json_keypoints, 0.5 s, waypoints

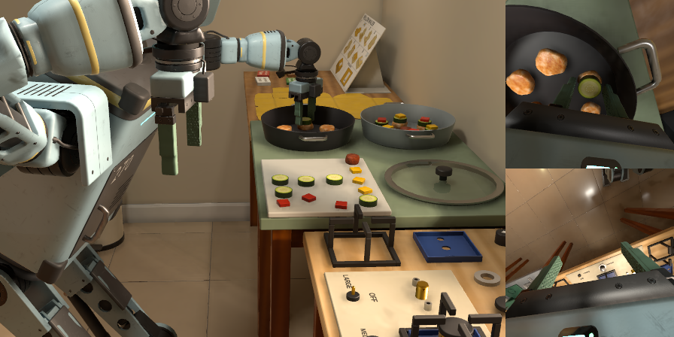R 339 -366 311, 0 0 -100, 0 100 0, 110. L 393 713 37, -1 0 -100, 51 86 0, 50. Base. Camera 606 -1213 629, -18 91 -36, 98 19 0
{"right": {"points": [338.6, -365.6, 430.6, 338.7, -430.5, 310.6, 338.7, -300.5, 310.6]}, "left": {"points": [393.9, 713.6, 156.7, 411.0, 743.7, 36.6, 375.5, 683.3, 36.8]}, "base": [0.0, 0.0, 0.000]}

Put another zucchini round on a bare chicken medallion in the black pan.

{"right": {"points": [338.6, -365.5, 430.5, 338.7, -430.5, 310.5, 338.7, -300.5, 310.6]}, "left": {"points": [406.6, 669.0, 212.9, 423.8, 699.1, 92.8, 388.3, 638.6, 93.0]}, "base": [-0.3, 0.0, 0.000]}
